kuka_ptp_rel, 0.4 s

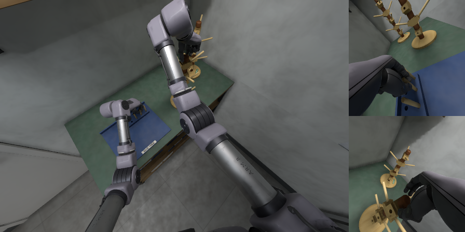R joints 71 -18 52 -39 -100 46, 703 -172 380, 0 0 -100, 70 -71 0, 43, tips 16 18 124, 23 76 125, 5 76 125, -11 40 66, -27 38 59. L joints 31 -7 80 21 -80 -40, 627 135 79, 5 -5 -100, -72 69 -7, 0, tips 15 -41 124, 21 -58 125, 5 -54 124, -11 -40 63, -27 -38 57. Torso joints 510. Base. Camera 221 -13 752, 43 -9 -90, -21 -98 0

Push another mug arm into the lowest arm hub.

R: PTP_REL {A1 -0.03, A2 -0.01, A3 0.05, A4 -0.01, A5 -0.02, A6 -0.02}
R: GRIP(43.8)
L: SET_thumb({thumb_x -0.1, thumb_y 1.1, thumb_z 0.5})
L: SET_index({index_x 0.1, index_y 2.5, index_z -0.7})
L: SET_middle({middle_x 0.0, middle_y -2.1, middle_z 1.6})
L: SET_ring({ring_x -0.1, ring_y -0.1, ring_z -4.2})
L: SET_little({little_x -0.1, little_y 0.0, little_z -1.6})
